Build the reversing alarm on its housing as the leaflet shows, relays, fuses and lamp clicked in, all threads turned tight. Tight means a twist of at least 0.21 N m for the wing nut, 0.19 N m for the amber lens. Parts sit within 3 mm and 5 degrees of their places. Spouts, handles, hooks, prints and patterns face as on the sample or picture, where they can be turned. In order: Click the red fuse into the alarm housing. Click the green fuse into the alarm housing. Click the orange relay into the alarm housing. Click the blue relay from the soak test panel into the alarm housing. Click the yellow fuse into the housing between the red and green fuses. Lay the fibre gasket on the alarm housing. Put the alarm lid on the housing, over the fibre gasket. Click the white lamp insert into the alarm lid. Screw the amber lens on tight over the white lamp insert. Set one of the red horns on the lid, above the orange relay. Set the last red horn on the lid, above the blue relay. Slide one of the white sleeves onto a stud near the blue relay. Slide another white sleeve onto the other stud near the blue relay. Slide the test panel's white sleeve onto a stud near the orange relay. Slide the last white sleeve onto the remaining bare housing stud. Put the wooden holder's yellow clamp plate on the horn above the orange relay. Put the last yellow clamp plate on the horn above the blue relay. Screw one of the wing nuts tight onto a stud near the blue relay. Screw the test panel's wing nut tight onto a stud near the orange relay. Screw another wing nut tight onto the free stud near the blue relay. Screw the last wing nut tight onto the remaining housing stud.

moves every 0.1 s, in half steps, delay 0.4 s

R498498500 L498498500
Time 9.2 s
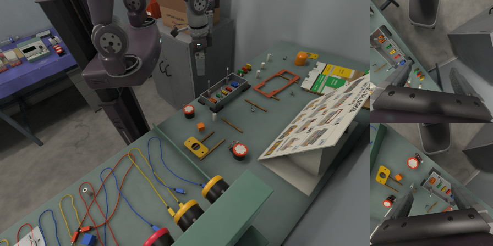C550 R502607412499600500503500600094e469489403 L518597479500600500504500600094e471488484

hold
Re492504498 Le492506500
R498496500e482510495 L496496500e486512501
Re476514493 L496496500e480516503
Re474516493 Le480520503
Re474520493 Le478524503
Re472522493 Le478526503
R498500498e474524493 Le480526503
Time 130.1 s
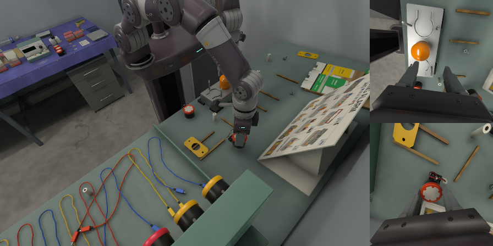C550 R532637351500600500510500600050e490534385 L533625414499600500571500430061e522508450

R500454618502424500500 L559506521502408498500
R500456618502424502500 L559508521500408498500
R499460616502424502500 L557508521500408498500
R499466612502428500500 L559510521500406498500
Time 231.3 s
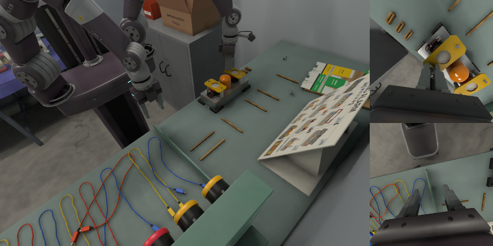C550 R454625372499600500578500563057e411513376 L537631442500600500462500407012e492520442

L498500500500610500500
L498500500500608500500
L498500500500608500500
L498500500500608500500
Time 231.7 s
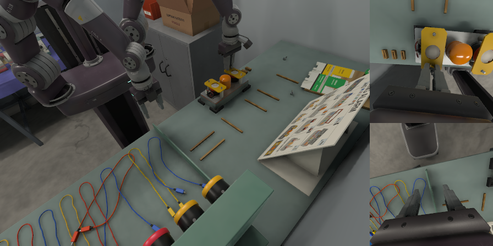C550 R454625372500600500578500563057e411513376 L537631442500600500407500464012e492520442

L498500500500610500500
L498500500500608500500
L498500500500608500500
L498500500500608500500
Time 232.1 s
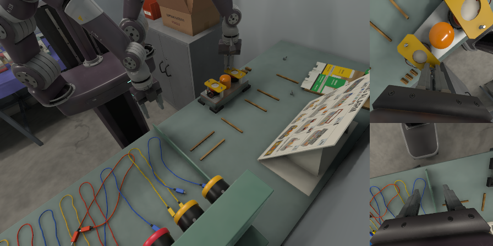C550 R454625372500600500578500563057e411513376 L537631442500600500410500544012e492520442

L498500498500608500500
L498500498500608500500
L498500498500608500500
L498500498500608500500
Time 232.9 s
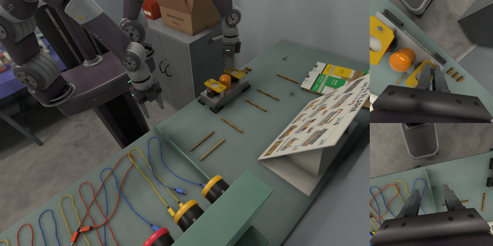C550 R454625372500600500578500563057e411513376 L537631442501600500552499586012e492520442

L496500500500608500500
L496500500500608500500
L496500500500608500500
L496500500500608500500
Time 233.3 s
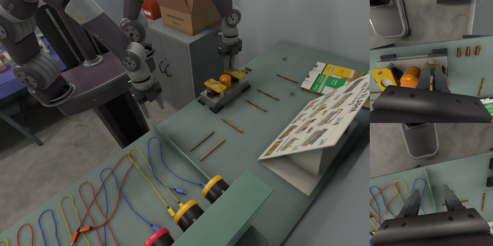C550 R454625372500600500578500563057e411513376 L537631442501600500598499520012e492520442

L496500500500610500500
L496500500500608500500
L496500500500600500500
L496500500500562500500
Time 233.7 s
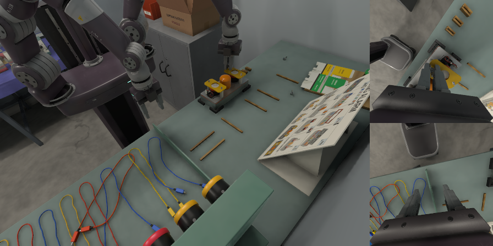C550 R454625372500600500578500563057e411513376 L537631442501600500581500441012e492520442

L496500500500522500500
hold
hold
L496500500500500500525
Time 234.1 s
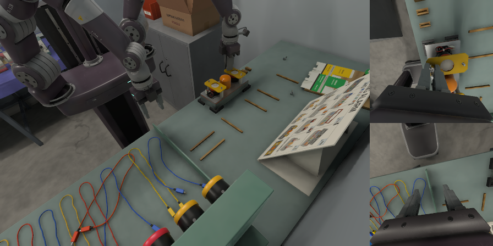C550 R454625372500600500578500563057e411513376 L537631442501600500527500404012e492520442

hold
L498498500
hold
L498496500500492500500
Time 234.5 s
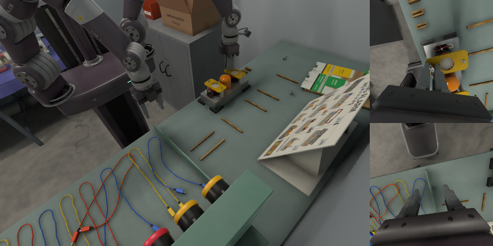C550 R454625372500600500578500563057e411513376 L537632442500600500524500403027e492520442

L498496500500454500500
L498496500500412500500
L496498500500394498500
L496498500500392498500
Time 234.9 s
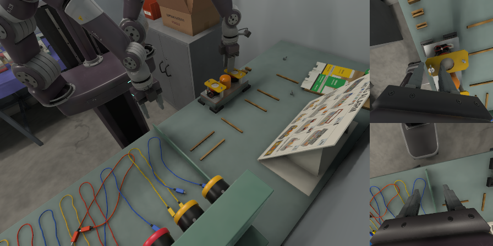C550 R454625372499600500578500563057e410513376 L537632442500600500527500404037e492520442

L498496500500392500500
L498496500500392500500
L498498498500392500500
L498498498500392500500
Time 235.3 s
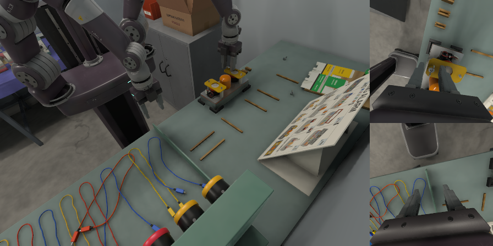C550 R454625372499600500578500563057e411513376 L537631442501600500584499446037e491520442

L498498500500392500500
L498498502500392500500
L498498502500392500500
L498498500500392500500
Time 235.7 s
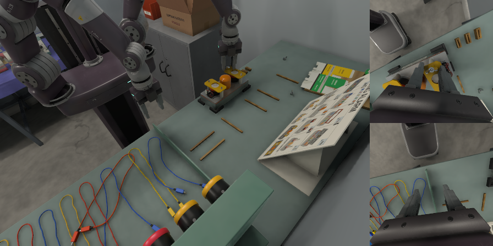C550 R454625372499600500578500563057e411513376 L537631442501600500596499526037e492520442

L498498500500392500500
L498498500500392500500
L498498500500392500500
L496498500500392500500
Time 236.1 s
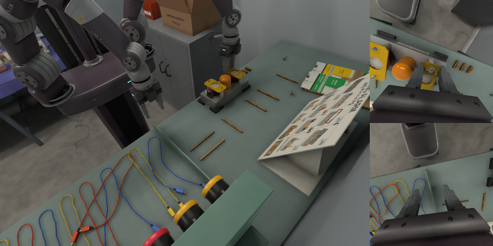C550 R454625372499600500578500563057e411513376 L537631442500600501546499589037e492520442

L496498500500392500500
L498498502500392498500
L498498502500392498500
L496496500500392500500
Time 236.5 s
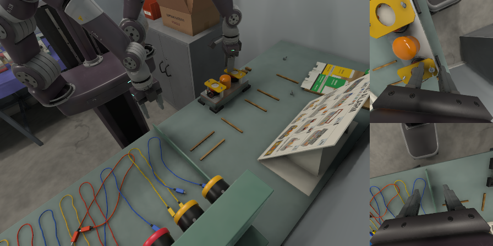C550 R454625372499600500578500563057e411513376 L537631442500600501466499594037e492521442

L496496500500392500500
L498498500500390500500
L498498500500392500500
L498498500500392498500
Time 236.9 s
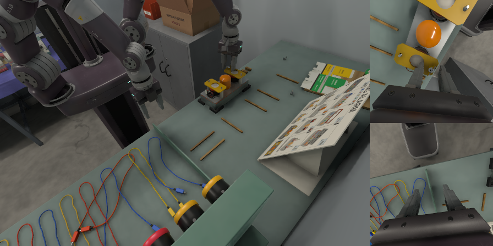C550 R454625372499600500578500563057e411513376 L537631442500600500408500539037e492520442

L496498500500392498500
L496498500500392500500
L496496500500392500500
L496498500500400500500
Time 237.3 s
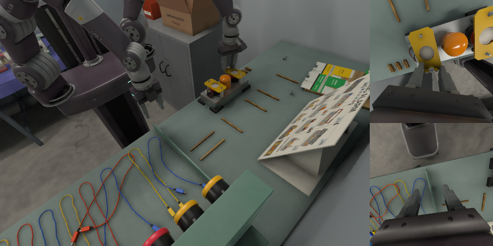C550 R454625372499600500578500563057e411513376 L537631442500600500409500458037e492520442

L496498500500438500500
L498498500500478500500
hold
L498498500502500500463
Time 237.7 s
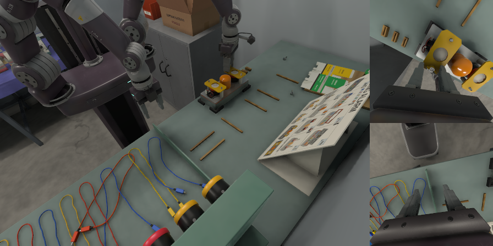C550 R454625372499600500578500563057e411513376 L537631442501600500467500406037e492520442

hold
hold
hold
L496498500500508500500
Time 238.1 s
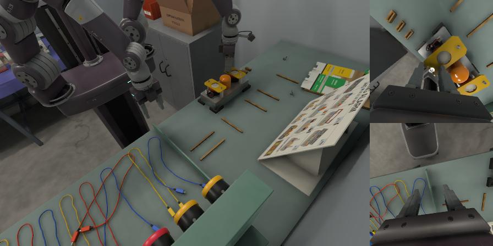C550 R454625372499600500578500563057e411513376 L537631442500600500477500403024e492520442

L496498500500546500500
L498498500500588500500
L498498500500606500500
L498498500500608500500
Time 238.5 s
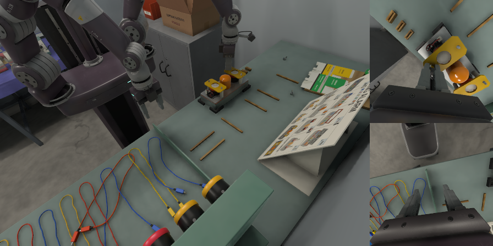C550 R454625372499600500578500563057e411513376 L537631442500600500475500403012e492520442

L498498500500608500500
L498500500500608500500
L498498500500608500500
L498498500500608500500
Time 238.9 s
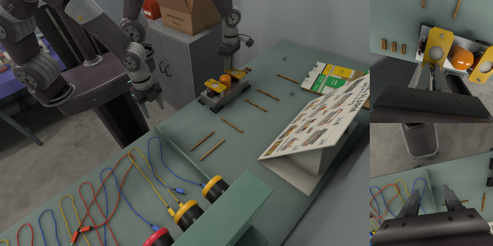C550 R454625372500600500578500563057e411513376 L537631442500600500416501445012e492520442

L498498500500608500500
L498498498500608500500
L498500498500608500500
L498500498500610500500
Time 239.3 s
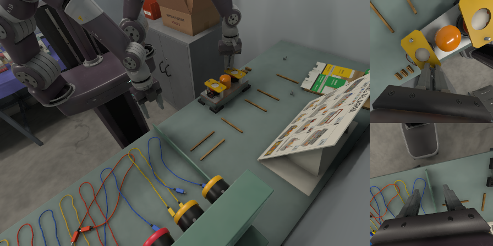C550 R454625372500600500578500563057e411513376 L537631442500600500403500524012e492520442

L498498498500610502500
L498498498500608500500
L498498498500608500500
L498498498500610500500
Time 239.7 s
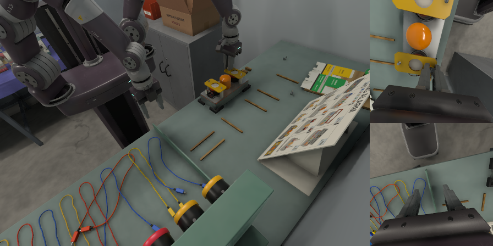C550 R454625372500600500578500563057e411513376 L537632442501600500453500588012e492521442

L496498498500608500500
L496498498500608500500
L496498498500608500500
L496498498500608500500
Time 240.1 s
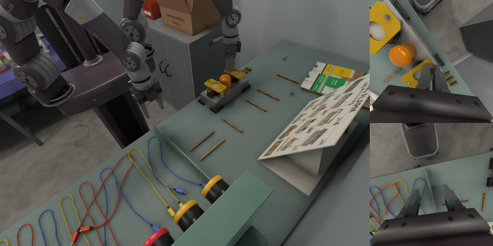C550 R454625372500600500578500563057e411513376 L537632442500600500533499594012e492521442

L496498498500608500500
L496498498500608500500
L496498498500608500500
L496498500500608500500
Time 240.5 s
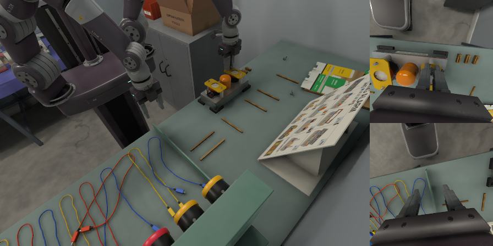C550 R454625372499600500578500563057e410513376 L537632442501600500592499540012e492520442

L496498500500608500500
L496498500500608500500
L496498500500610500500
L496498500500602500500
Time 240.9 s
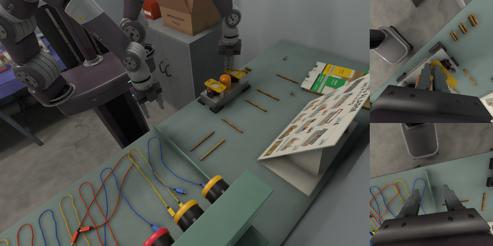C550 R454625372499600500578500563057e410513376 L537632442500600500591500460012e492520442

L496498500500562500500
L496498500500520500500
hold
hold
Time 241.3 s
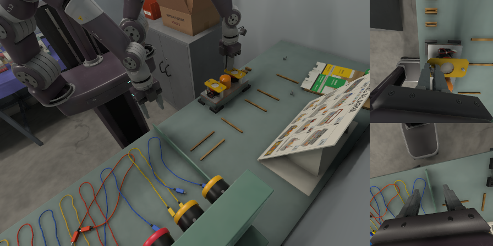C550 R454625372499600500578500563057e410513376 L537632442501600500534500406012e492520442

L496498500500500500525
hold
hold
L498498500
L498498500500476500500
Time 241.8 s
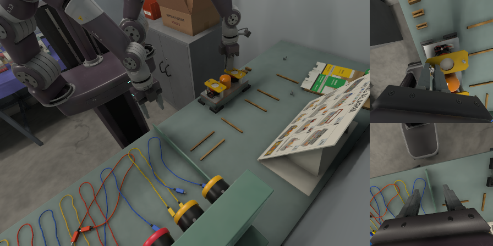C550 R454625372499600500578500563057e410513376 L537632442501600501525500403012e492520442

L498496500500432500500
L498496498500402500500
L498498498500394500500
L498498500500392500500
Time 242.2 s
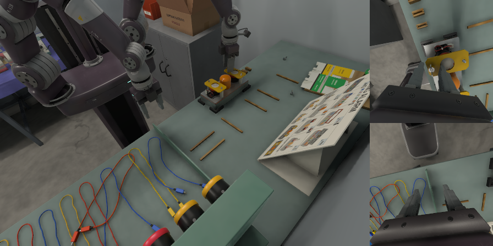C550 R454625372500600500578500563057e411513376 L537632442501600501527500404037e492520442

L498498500500392500500
L498498500500390498500
L498498500500392498500
L496496500500392500500
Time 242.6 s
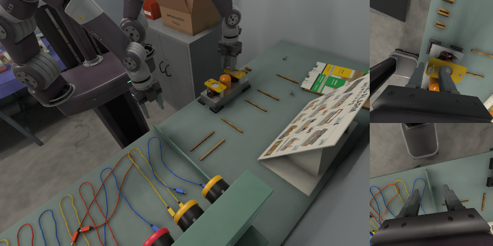C550 R454625372500600500578500563057e411513376 L537632442500600500584500446037e492521442

L498496500500392500500
L498498500500392500500
L498498500500392500500
L498498500500392500500
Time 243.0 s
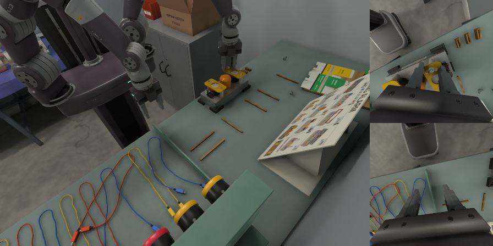C550 R454625372499600500578500563057e411513376 L537632442501600500597499526037e492520442

L498498500500392500500
L498498502500392500500
L498498502500392500500
L496498500500392500500
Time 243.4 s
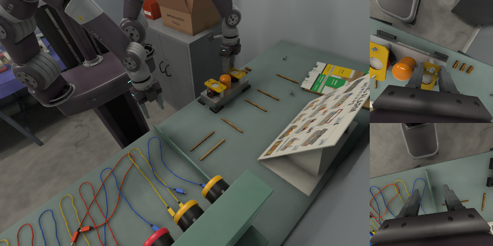C550 R454625372499600500578500563057e411513376 L537632442501600501546499589037e492521442

L496498500500392500500
L498496500500392498500
L498496500500392498500
L496498500500392500500
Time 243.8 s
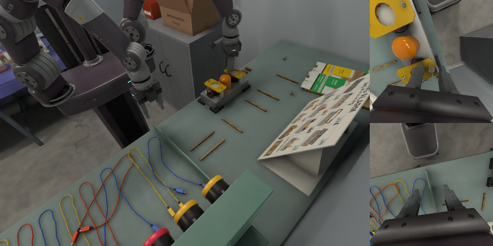C550 R454625372499600500578500563057e411513376 L537632442500600501465499594037e492521442

L496498502500392500500
L498498500500394500500
L498498500500392500500
L498498500500392498500
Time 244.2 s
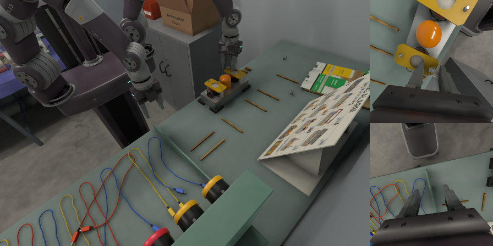C550 R454625372500600500578500563057e411513376 L537632442500600500407500538037e492521442

L496498500500392498500
L496496500500392500500
L496496500500392500500
L496498500500416500500
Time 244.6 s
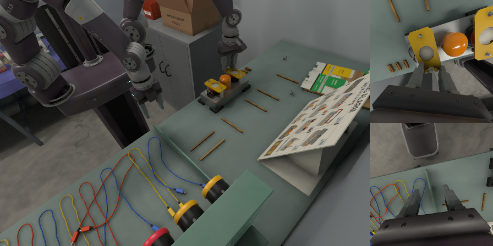C550 R454625372499600500578500563057e411513376 L537632442500600500409500458037e492521442

L498498500500462500500
L498498500
L498498500502500500500
L496498500502500500463
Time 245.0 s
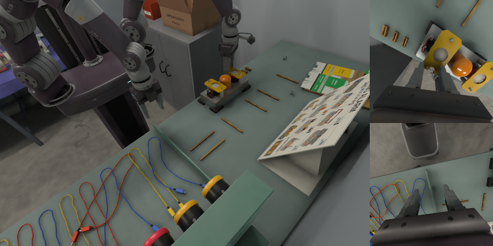C550 R454625372500600500578500563057e411513376 L537632442501600500467500405037e492520442

hold
hold
hold
L498498500500524500500
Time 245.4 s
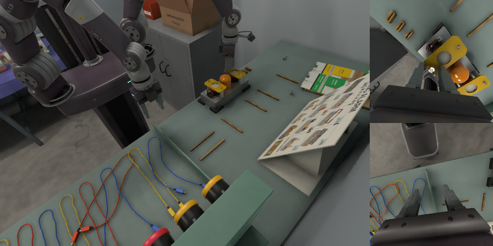C550 R454625372499600500578500563057e411513376 L537632442500600500477500403037e492520442

L498498500500564500500
L498500500500592500500
L498500500500602500500
L498500500500600500500
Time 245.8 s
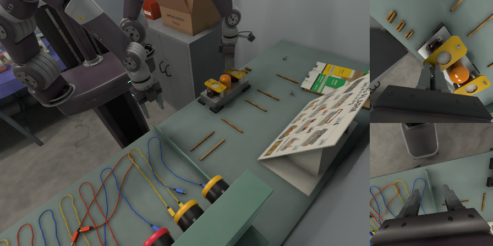C550 R454625372499600500578500563057e411513376 L537632442500600500474500403012e492521442

L498500500500602500500
L498500500500602500500
L498500498500602500500
L498500498500600500500
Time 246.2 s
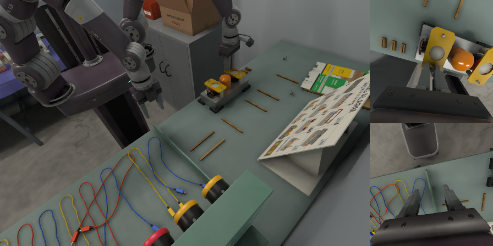C550 R454625372500600500578500563057e411513376 L537632442500600500419501442012e492521442

L498500498500602500500
L498500498500578500500
L498500498500536500500
hold
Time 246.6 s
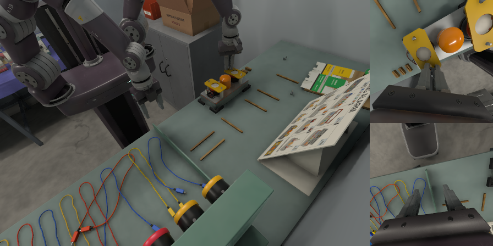C550 R454625372500600500578500563057e411513376 L537632442500600500401500515012e492521442

hold
L498500498500542500500
L498500498500586500500
L498500498500600500500
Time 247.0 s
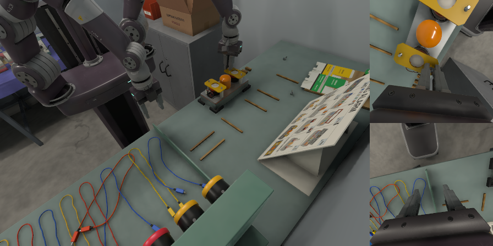C550 R454625372500600500578500563057e411513376 L537632442500600500418500557012e492521442

L498500498500602502500
L496500498500602502500
L496500498500602500500
L496500498500600500500
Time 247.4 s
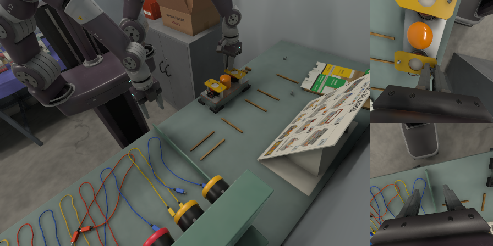C550 R454625372500600500578500563057e411513376 L537632442501600501448500585012e492521442

L496500498500600500500
L496500498500602500500
L496500498500596500500
L496500498500560500500
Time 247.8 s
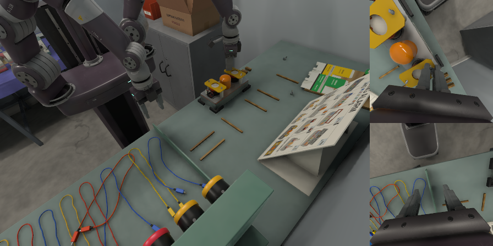C550 R454625372499600500578500563057e411513376 L537632442501600501522499597012e492521442

L496500498500522500500
hold
hold
L496500500500544500500
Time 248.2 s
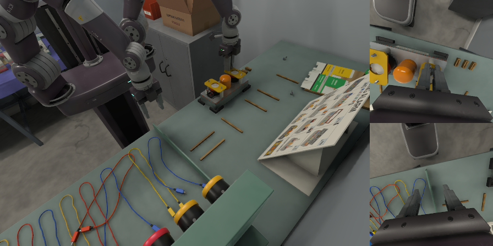C550 R454625372500600500578500563057e411513376 L537632442501600500580499560013e492521442

L496500500500588500500
L496500500500604500500
L496500500500598500500
L496498500500562500500
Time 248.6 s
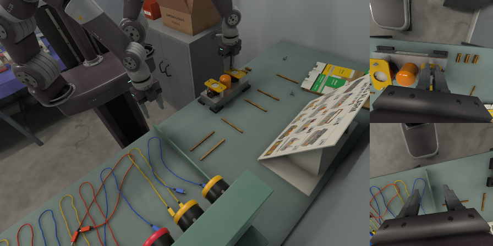C550 R454625372500600500578500563057e410513376 L537632442501600500585499553012e492521442

L496498500500526500500
hold
hold
L496498500500504500514
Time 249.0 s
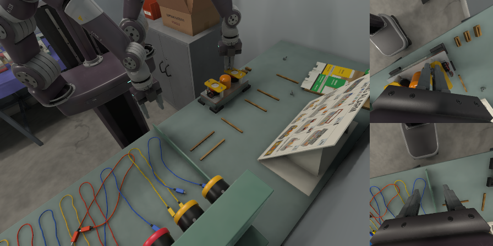C550 R454625372500600500578500563057e411513376 L537632442501600500599499488013e492521442

hold
hold
L498498500
hold
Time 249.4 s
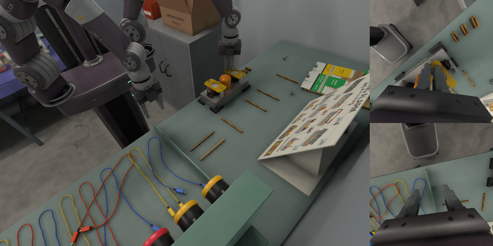C550 R454625372499600500578500563057e410513376 L537632442501600500599499483013e492520442

hold
R483500489500506500500 L498486500
R467504474500514500497 L498474500
R448506454500524500500 L496462498
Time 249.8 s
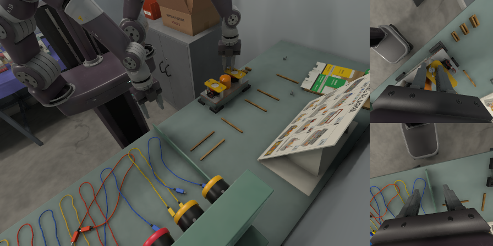C550 R454625372500600500578500563057e410513376 L537632442501600500598499482027e492521442

R429508441500532500500 L496458498
R419510430498538500500 L496464500
R412512424498542500496 L498474502
R412512424498544500500 L498486500
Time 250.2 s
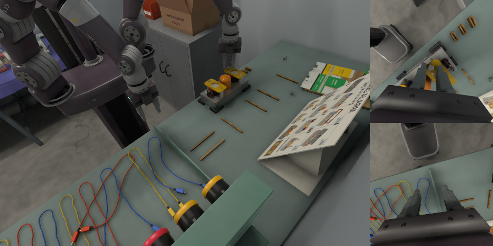C550 R447626366499600501584500555054e408512373 L537627442501600500598499482027e490518442

R412512422498544502500 L498494500
R410512422498542502500
R408512422498542502496 L498498500
R408512422498544502500
